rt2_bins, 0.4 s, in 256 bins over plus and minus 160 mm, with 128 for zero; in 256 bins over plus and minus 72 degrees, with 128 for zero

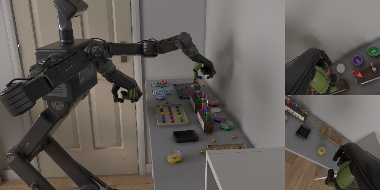R 390 -286 238, 0 1 -100, 99 16 0, 13, tips 17 27 106, 18 67 107, 7 44 74, -10 40 66, -21 39 60. L 639 188 197, -1 0 -100, -93 -37 1, 12, tips 17 -28 106, 18 -66 108, 6 -43 74, -10 -40 66, -21 -39 59. Base. Camera 729 -1329 660, -24 91 -34, 97 25 -4

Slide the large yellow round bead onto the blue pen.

0 128 128 128 128 128 128 220 128 128 128 128 128 128 128 128 128 128 128 128 128 128 128 115 201 135 127 128 151 223 128 128 128 128 128 128 128 128 128 128 128 128 128 128 128 128 128 128
